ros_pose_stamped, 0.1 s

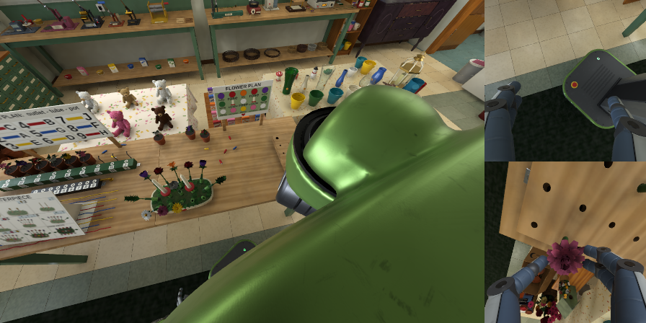R 199 -768 950, 0 -16 -99, 100 4 -1, 51, tips 0 -35 145, 12 35 146, -12 33 147. L 159 230 707, 30 -34 -89, -78 -62 -3, 126, tips 0 75 145, 12 -74 147, -12 -74 147. Base. Head -42 57. Camera 99 -64 1811, 40 -35 -85, -67 -75 0
right_pose: {position: {x: 0.1986, y: -0.7684, z: 0.9498}, orientation: {x: 0.689, y: 0.720, z: -0.058, w: 0.056}}
right_gripper: {position: 0.0514}
right_thumb: {thumb_x: 0.0000, thumb_y: -0.0345, thumb_z: 0.1454}
right_index: {index_x: 0.0115, index_y: 0.0351, index_z: 0.1465}
right_middle: {middle_x: -0.0115, middle_y: 0.0328, middle_z: 0.1465}
left_pose: {position: {x: 0.1589, y: 0.2297, z: 0.7070}, orientation: {x: 0.873, y: -0.427, z: 0.217, w: 0.090}}
left_gripper: {position: 0.1261}
left_thumb: {thumb_x: 0.0000, thumb_y: 0.0752, thumb_z: 0.1454}
left_index: {index_x: 0.0115, index_y: -0.0741, index_z: 0.1465}
left_middle: {middle_x: -0.0115, middle_y: -0.0741, middle_z: 0.1465}
base: {forward: 0.0000, left: 0.0000, turn_left: 0.000}
head: {pan: -0.729, tilt: 1.000}

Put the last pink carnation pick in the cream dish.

right_pose: {position: {x: 0.1988, y: -0.7664, z: 0.9790}, orientation: {x: 0.690, y: 0.719, z: -0.058, w: 0.058}}
right_gripper: {position: 0.0364}
right_thumb: {thumb_x: 0.0000, thumb_y: -0.0285, thumb_z: 0.1443}
right_index: {index_x: 0.0115, index_y: 0.0317, index_z: 0.1460}
right_middle: {middle_x: -0.0115, middle_y: 0.0293, middle_z: 0.1457}
left_pose: {position: {x: 0.1588, y: 0.2297, z: 0.7069}, orientation: {x: 0.873, y: -0.427, z: 0.217, w: 0.091}}
base: {forward: -0.0001, left: 0.0000, turn_left: 0.000}
